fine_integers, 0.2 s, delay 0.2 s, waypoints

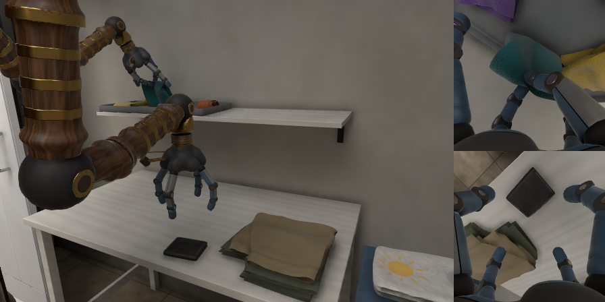R 477 -115 169, 0 0 -100, 99 13 0, 140, tips 0 -80 179, 80 0 179, 0 80 179, -80 0 179. L 906 349 502, 54 -12 -83, -81 19 -55, 4, tips 0 2 177, 116 0 177, -8 -22 177, -115 0 177. Base. Camera -216 -629 545, 85 45 -25, 46 -89 -3
47703,-11465,16916,-20709,-23582,-2,14034,0,-8010,17921,7962,6,17900,2,7984,17890,-7955,-21,17905,90639,34912,50227,-16837,21150,-6305,399,0,190,17726,11562,-4,17672,-813,-2169,17748,-11520,-6,17698,0,0,0

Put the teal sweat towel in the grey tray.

47690,-11528,16913,-20710,-23604,-52,14043,0,-7991,17923,7915,16,17903,2,8027,17857,-7933,-13,17903,88876,34801,48163,-16842,21191,-6304,0,0,-1028,16926,11569,-4,17666,-42,-252,16757,-11531,-6,17753,-9,32,1
